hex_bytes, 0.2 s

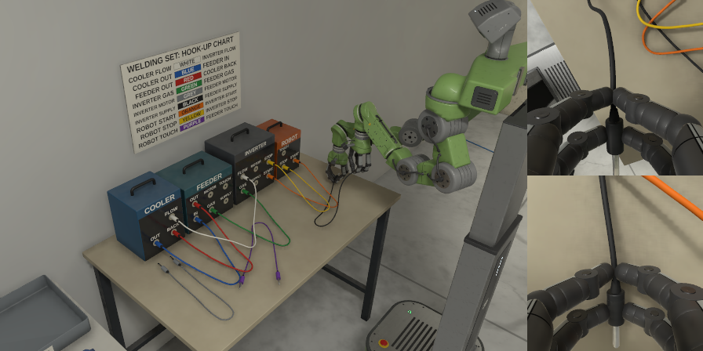R 348 1191 1868, -2 100 -2, -92 -1 40, 0, tips 19 -8 147, 18 8 147, -18 13 144, -18 -12 144. L 395 1007 1653, 0 100 0, -38 0 92, 0, tips 18 4 147, 18 -8 147, -18 -12 146, -18 13 146. Base. Camera 1227, 0 53 85, 100 -1 0

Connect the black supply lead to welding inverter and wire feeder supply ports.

7C68146697FD7DD7FCFFE8008008008008008008008008008008008007FF7FB7FE800800800FFB800800800800800800800800800800800800800800800
